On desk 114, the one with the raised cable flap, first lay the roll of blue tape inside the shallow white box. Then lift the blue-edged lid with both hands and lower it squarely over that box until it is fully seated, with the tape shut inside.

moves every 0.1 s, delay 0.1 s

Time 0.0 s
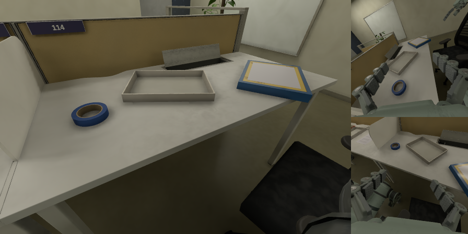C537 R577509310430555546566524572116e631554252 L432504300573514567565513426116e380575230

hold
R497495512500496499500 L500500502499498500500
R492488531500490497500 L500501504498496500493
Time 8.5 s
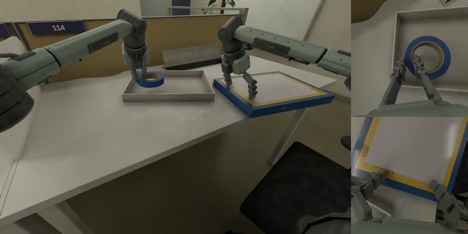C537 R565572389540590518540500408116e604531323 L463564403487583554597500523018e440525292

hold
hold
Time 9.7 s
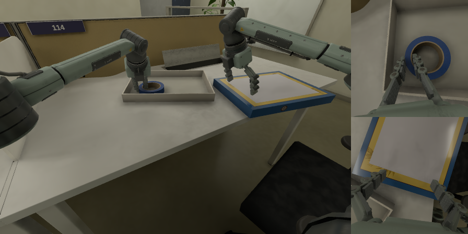C537 R565567389540590517540500408116e603530323 L463575403487583554597500523023e438531292

hold
hold
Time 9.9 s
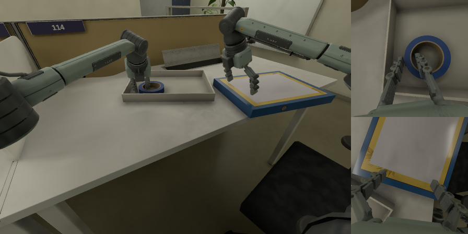C537 R565567389540590517540500408116e603530323 L463575403487583554597500523042e438531292

R501500501500498500500 L500494500
R503499504501496500500 L500486499
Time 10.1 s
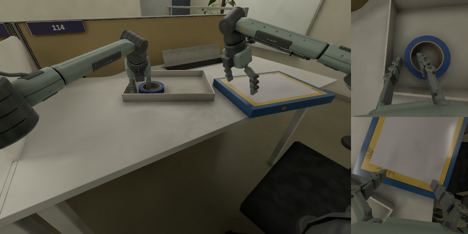C537 R565567389540590518541500409116e603530323 L463574403487583554597500523042e438531291

R506497507503493500500 L502475496
R508496509504490500500 L506467492500501499511
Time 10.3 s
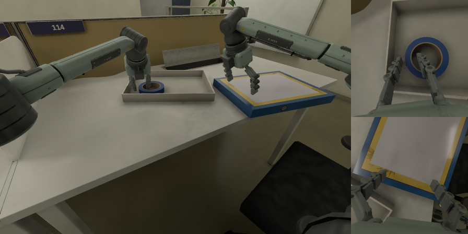C537 R565567390539590520544501410116e605530322 L464571402487583554597500523042e437528291

R511495512505487500500 L518470483502503498500
R512495514506485500500 L531483473503505496521
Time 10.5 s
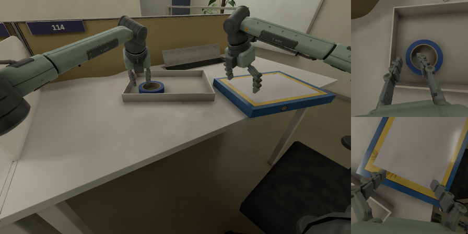C537 R567566392537589526551504414116e607530319 L466563400489583555598499522042e434525291

R513495514506484499500 L539492467503506494500
R514495514506484499500 L542495466503507493531
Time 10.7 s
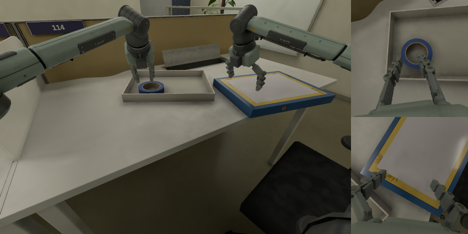C537 R570564395534587535561508421116e611530316 L473560393494581558598495518046e428525289

R515496515507484500500 L543496467504508492500
R517497515506484501500 L545496468505508492522
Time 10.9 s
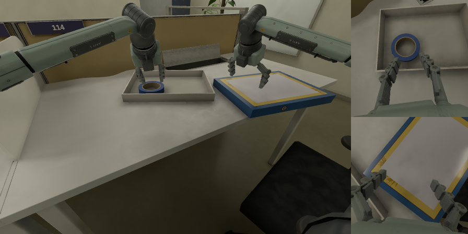C537 R574563399528585545573512432116e614530312 L485559384504579561599487510074e423527288

R519497515506484500500 L546496470505508491500
R520497515506485500500 L547497473505509491517
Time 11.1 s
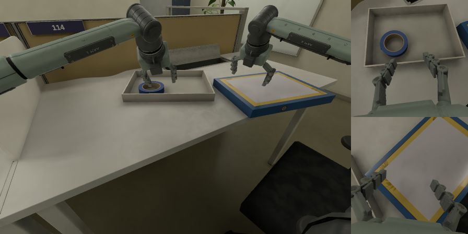C537 R577563402523583550579514440116e618530307 L493558379510577564598483505084e422529287

R522497515506485500500 L549498475505511490500
R524497515507484500500 L551498477506512489520
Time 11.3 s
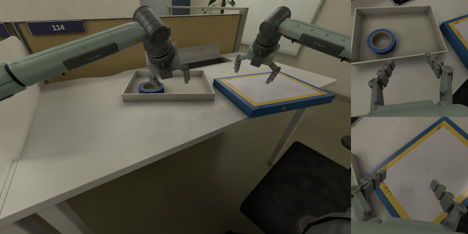C537 R583562406516580557587516453116e621530302 L506557372523572566596474495097e421532287

R526498515507484500500 L550498480507511488500
R528499515506484500500 L549500484507512488514
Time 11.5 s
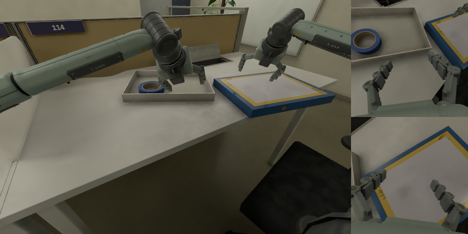C537 R587561409510578562591518462116e624530297 L514556368532567567594468488107e422536288

R531500515506484500500 L548501489507513488500
R534500515506484500500 L546502492507512488500
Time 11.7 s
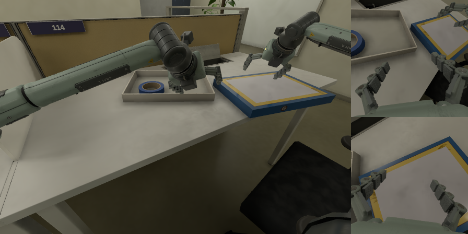C537 R594561412502575566595520474116e626530293 L525556365544560567589460477116e425541288

R537500516506484500500 L544502495507512488500
R540501516507484499500e503503495 L541503499508512488500
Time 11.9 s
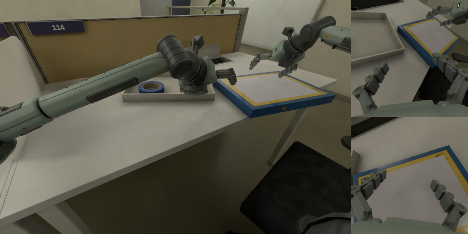C537 R604561416491572569597521491116e627530291 L538557363558550565581453465116e428546288

R543502515507485499500e501504501 L539504503508512488500
R545503515506485499500e497503509 L538505506508512488500
